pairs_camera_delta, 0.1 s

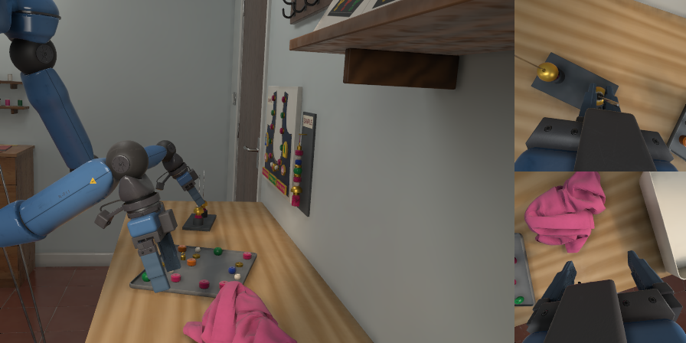R -170 192 933, 29 94 15, -3 16 -99, 94. L -210 109 1809, 51 81 28, 25 17 -95, 16. Camera 515, 5 -99 -16

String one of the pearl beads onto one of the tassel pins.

R: position x=+0 y=+0 z=+0 | L: position x=+0 y=+0 z=+0 rotation rx=+0.1 ry=-0.1 rz=+0.0 grip=+14
